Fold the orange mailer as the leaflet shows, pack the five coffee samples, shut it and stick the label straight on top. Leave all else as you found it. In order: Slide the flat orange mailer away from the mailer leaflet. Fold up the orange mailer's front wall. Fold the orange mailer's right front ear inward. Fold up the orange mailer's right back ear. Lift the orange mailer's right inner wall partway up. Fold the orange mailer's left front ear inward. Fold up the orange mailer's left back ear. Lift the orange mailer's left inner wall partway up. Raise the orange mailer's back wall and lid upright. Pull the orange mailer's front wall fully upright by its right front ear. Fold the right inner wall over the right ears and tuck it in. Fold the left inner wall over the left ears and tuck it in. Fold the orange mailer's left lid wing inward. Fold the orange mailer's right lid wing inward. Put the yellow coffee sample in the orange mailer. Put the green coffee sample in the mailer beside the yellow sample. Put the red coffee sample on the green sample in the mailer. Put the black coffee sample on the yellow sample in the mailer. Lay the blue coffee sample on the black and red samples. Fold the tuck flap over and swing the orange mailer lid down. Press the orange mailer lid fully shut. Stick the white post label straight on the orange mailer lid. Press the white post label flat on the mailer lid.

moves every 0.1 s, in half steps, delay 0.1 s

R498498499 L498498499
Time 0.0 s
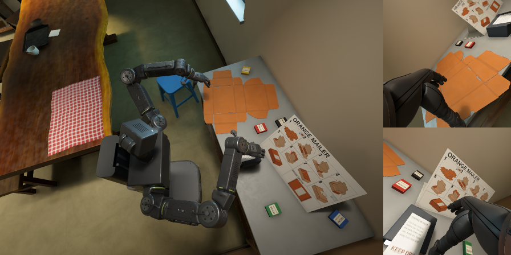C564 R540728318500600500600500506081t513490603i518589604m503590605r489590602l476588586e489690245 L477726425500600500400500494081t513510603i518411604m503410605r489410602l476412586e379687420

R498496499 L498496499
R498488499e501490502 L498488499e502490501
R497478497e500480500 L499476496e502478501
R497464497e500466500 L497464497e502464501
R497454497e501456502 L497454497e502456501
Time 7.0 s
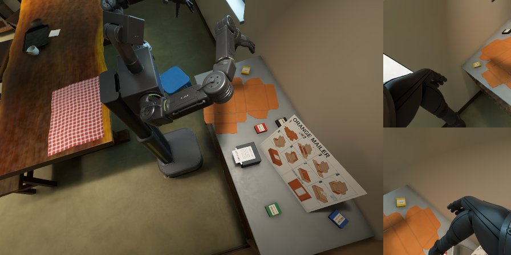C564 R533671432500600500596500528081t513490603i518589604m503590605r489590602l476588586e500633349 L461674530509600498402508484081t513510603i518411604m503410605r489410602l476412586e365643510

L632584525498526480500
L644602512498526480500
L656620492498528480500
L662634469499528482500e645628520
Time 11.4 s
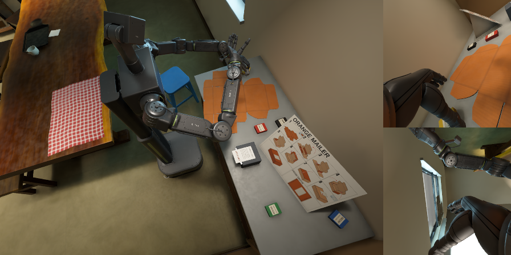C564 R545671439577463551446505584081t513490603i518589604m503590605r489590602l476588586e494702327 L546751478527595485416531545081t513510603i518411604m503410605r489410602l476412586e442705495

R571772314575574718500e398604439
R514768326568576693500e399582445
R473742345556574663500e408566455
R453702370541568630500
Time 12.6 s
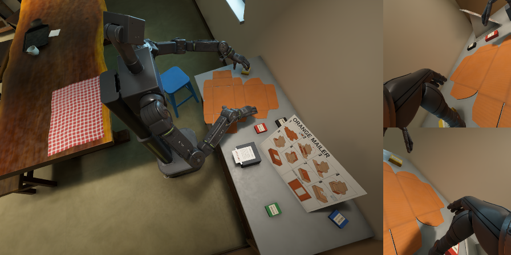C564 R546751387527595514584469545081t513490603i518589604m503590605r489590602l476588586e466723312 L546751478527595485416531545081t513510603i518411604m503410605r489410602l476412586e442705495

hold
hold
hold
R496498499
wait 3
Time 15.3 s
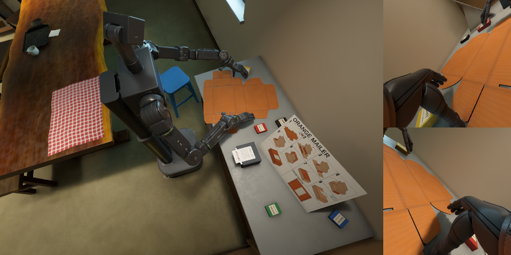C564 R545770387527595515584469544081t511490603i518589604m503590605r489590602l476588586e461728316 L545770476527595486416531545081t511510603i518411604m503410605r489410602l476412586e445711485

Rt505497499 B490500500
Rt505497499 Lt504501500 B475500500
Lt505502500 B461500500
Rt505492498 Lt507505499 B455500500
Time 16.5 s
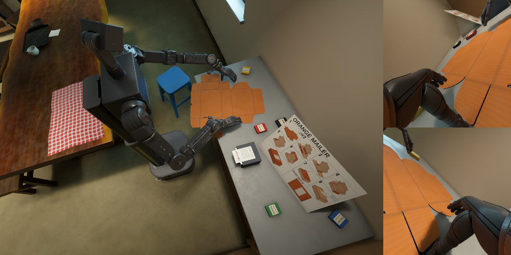C564 R523770381527595515585469544081t514486602i518589604m503590605r489590602l476588586e440728310 L524770470527595486416530545081t515513602i518411604m503410605r489410602l476412586e424711478

Rt497506502 Lt495496501
Lt497497501
Lt497497501
hold
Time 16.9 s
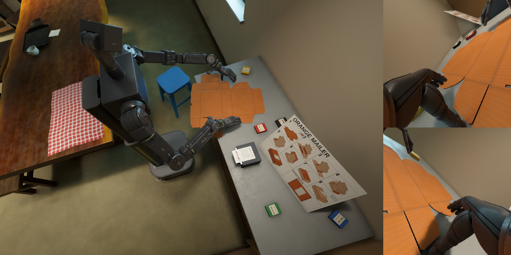C564 R523770381527595514584469544081t512490603i518589604m503590605r489590602l476588586e439728310 L524770470527595486416530545081t513511603i518411604m503410605r489410602l476412586e424711478

Lt497496501
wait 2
R499500502 L497500497
R501502504500498500500t499501500 L497502497
R505502509500494500500 L487502499500496500500t499498500
R509502510500488500500 L476502505500490500500t500498500
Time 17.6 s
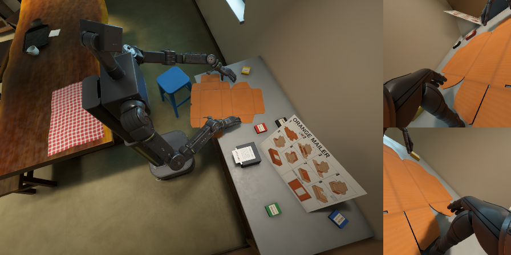C564 R523770381527595514584469544081t511490603i518589604m503590605r489590602l476588586e440728310 L523770470527595486416530545081t511510603i518411604m503410605r489410602l476412586e423712479

R512502513500484500500t501502501 L465502508499486498500
R516502512500482500500 L455502510499482498500t503501500
R520502505502480499500 L452502499498480499500t503502499
R524502495501478498500t501505502 L452502484498478501500t503503499
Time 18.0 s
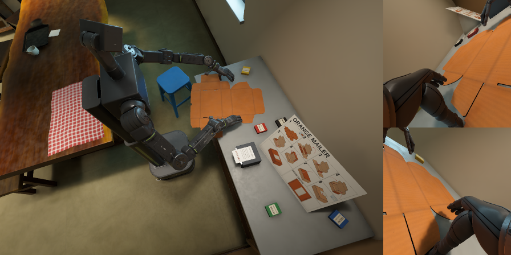C564 R526770383525595516580470552081t512488603i518589604m503590605r489590602l476588586e446724309 L518770471528595489412530537081t510505604i518411604m503410605r489410602l476412586e414713486

R526502489501476498500t501505502 L455502471498478501500t503504499
R526502482501478498500 L457502466498480499500t505502500
R523502485502480499500t499505501 L460502470498482499500t505500500
R516502491502484499500t497504501 L465502481499484498500
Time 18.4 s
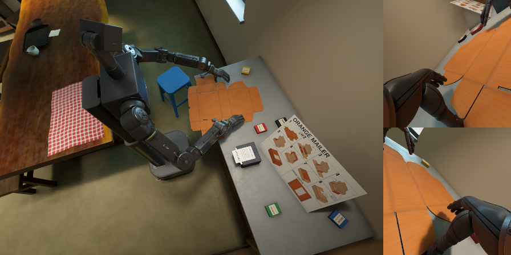C564 R530770382523595520572470562081t516489603i518589604m503590605r489590602l476588586e454717306 L511770468529595492408530525081t511506603i518411604m503410605r489410602l476412586e405716489

R510502497t496504501 L476502490t505500500
Rt495504501
hold
Rt496503500 Lt504501500
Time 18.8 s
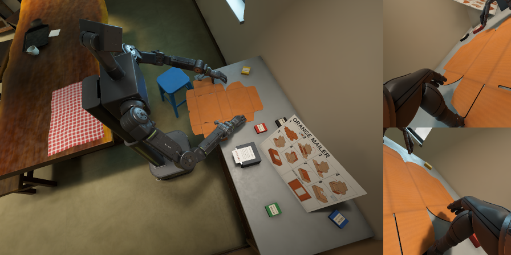C564 R532770382522595521569470566081t514490604i518589604m503590605r489590602l476588586e457714305 L507770466530595494407531520081t513505603i518411604m503410605r489410602l476412586e402718488

hold
hold
Rt497501500
hold
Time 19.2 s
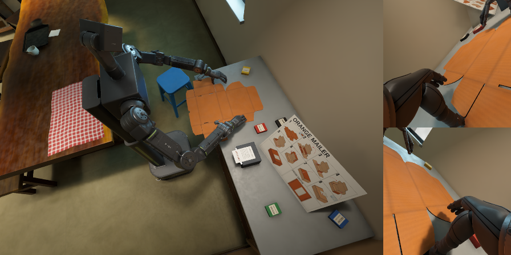C564 R532770382522595522569470566081t512491603i518589604m503590605r489590602l476588586e457714305 L507770466530595494407530520081t514505604i518411604m503410605r489410602l476412586e401718488

Rt498501500
hold
Lt502502500
hold
Rt499502500
hold
R488488495500502500500t500511502i500495501m500495500r500495500l500497502 L499484496499504498500t500491502i500505501m500505500r500505500l500503502
R467454484500510500500t500515502i500490501m500489500r500489500l500492504 L502446491499512498500t499492501i500510501m500511500r500511500l500508504
R448432485498508499500t501514501i500487501m500488500r500488500l500491504 L486426481499516498500i500513501m500512500r500512500l500509504
R437440499494494500500t501504500i500488500m500488500r500488500l501491504 L449438465499512496500i500512500m500512500r500512500l501509504
R438464522490476503500t500502500i500496500m500495500r500495500l501493502 L414468451497504497500t499498500i500504500m500505500r500505500l501507502
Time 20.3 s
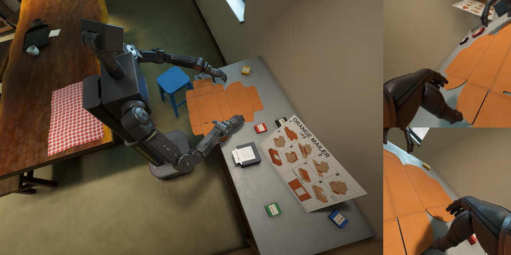C564 R526763380522595520571470564060t513506605i518577606m503579605r490579602l476580590e451715299 L507762464530595492409531526062t513497605i518423606m503421605r490421602l476420590e399715492

R444490537487464506500t500502500i500496500m500495500r500495500l500494502 L398490446496498495500t499498500i500504500m500505500r500505500l500506502
R452502543487460506500t500502500i500499500m500499500r500496500 L393502445496494495500t500498500i500503500m500504500r500504500
R456508543487458506500t501515499i500492500m500496500 L391506443498492494500t500498500
R456508543488456508500t500501500i500498500 L391506443498492494500t500498500
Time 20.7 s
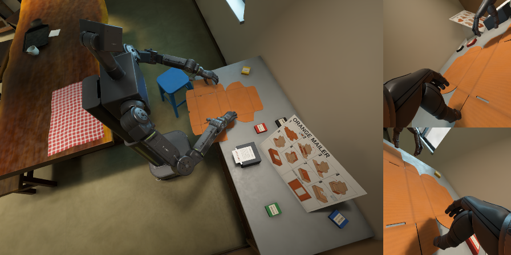C564 R517761386517597516557477579053t513507605i518572606m503573605r490572602l477573592e456710299 L490760455533594491409534525053t513494605i518429606m503428605r490428602l477427592e382720491

R454506542488456508500t500512499i500493500m500494500 L388506442498492494500t500499500
R454506542488456508500t499494500i500502500m500499500 L389506444499492496500t500490500i500506500m500503500
R454508544487456506500 L389506444499492496500t500499500i500500499m500501500
R456508543487458506500 L391506443498494494500t500493500i500504500m500502500
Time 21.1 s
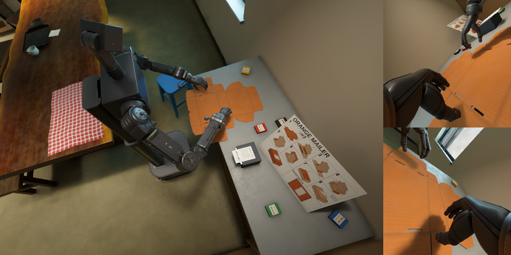C564 R509763393509599512535486592043t513513605i518568606m503569605r490571602l476573592e462707304 L471761446537593492409537520045t513489605i518432606m503431605r490429602l476427592e363724483

R455508546487458506500 L390510441498494492500t500503499i500497500m500499500e386500434
R456508543487458506500 L397520437497494488500e385498416
R454508544487458506500 L412540429497494480500
R459518540489460505500 L432546436497498480500t500502500m500499500
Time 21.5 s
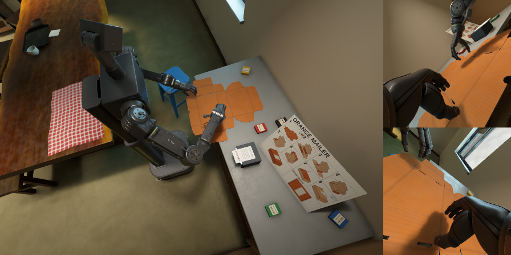C564 R501764401503600506511494599049t512508605i518570606m503570605r490571602l476573592e466707311 L453763435542590492411543516048t513490604i518430605m503430605r490429602l476427592e343725469

R465538533491466505500 L459534457498500486500
R475552523493476504500
R485550514
R493536506
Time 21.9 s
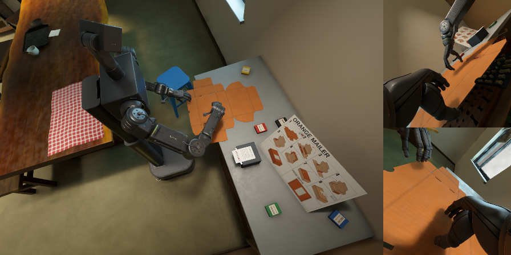C564 R496771406500600500492500600050t512508605i518570606m503570605r490571602l476573592e467710320 L447768428549587492415550515049t513492604i518430605m503430605r490429602l476427592e336725459

hold
R497516497
Rt501501500m500502500
Ri500502500
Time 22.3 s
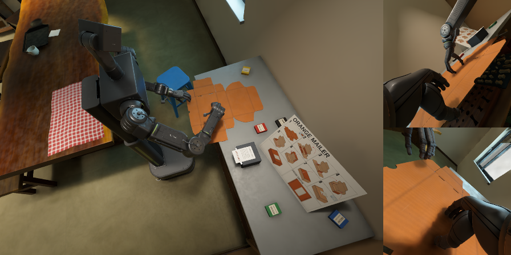C564 R495772406500600501491499600050t512507604i517569605m503570605r490571602l476573592e467710320 L446768428549587492415550515049t513492604i518430605m503430605r490429602l476427592e337725459

hold
Rm500502501
Ri501502500
L502500501
Rt502501500 L504502501
Ri501503500
Rm500502501 L502500501
Rt502502501
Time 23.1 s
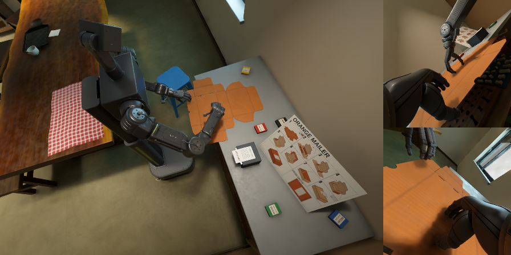C564 R495773406500600501491499600050t512507604i518570605m504570605r490571602l476573592e467710320 L447768428549587491415550515049t513492604i518430605m503430605r490429602l476427592e337725459

hold
Ri500503501
Ri500502501m500503502 L508514500498500494500
L517530501498500484500
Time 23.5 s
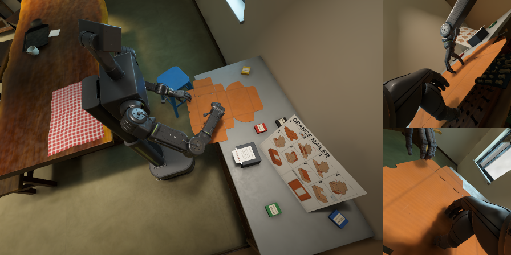C564 R495772406500600500491500600050t512508605i518571606m503570605r490571602l476573592e467710320 L447769429550586491415551515049t513492604i518430605m503430605r490429602l476427592e337725459

L526534503497500482500
Rt502501500i500503500l500501500 L531522506
Rt501504500i499499500m500499500l501500500 L532496503499496498500
Rt501509499i499496499m500498499 L531472500500490506500
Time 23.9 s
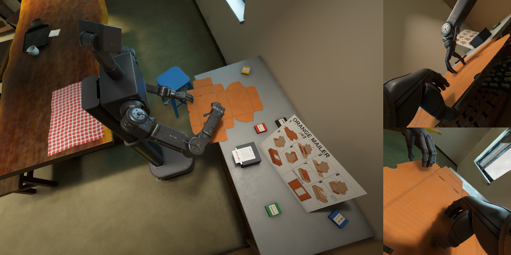C564 R495772406500600501491499600050t512508605i518571606m503570605r490571602l477574592e467710320 L452773429556582491419557514050t513492604i518430605m503430605r490429602l476427592e340728455

Rt501512499i499495499m500497499 L531452498502490514500
Rt501511500m500498500 L533442499503492518500
Rt502508500i500496500 L542442503503496524500t500493501
Rt502506500i501497500m500501500 L551446504503498532500t501490501
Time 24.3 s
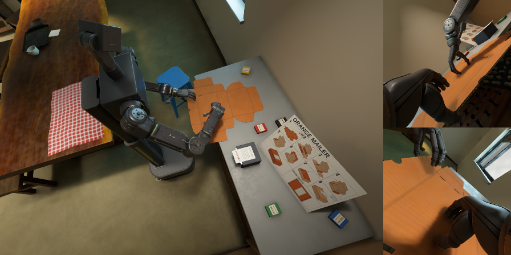C564 R495772406500600500491500600048t511509604i517570605m503568605r490571602l477573592e467710320 L457764429548587494413549510057t511500604i518430605m503430605r490429602l476427592e346730458

Rt502504500i501498501 L555458505504500536500t502488501
Rt502503500i501499501m500502501 L557474505504502538500t503486500
Rt502502500 L557488505504502538500t503485500
Ri501500500 L557496505504500536500t502486500
